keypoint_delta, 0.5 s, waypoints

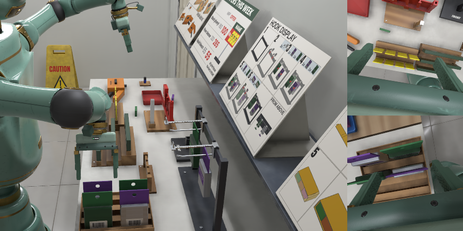R -193 690 1024, 6 91 -42, -99 0 -15, 93. L -163 493 1684, 25 97 3, 14 0 -99, 110. Base. Camera 856, 2 43 90, 100 -4 0

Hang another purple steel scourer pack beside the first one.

R499536500 L500500500
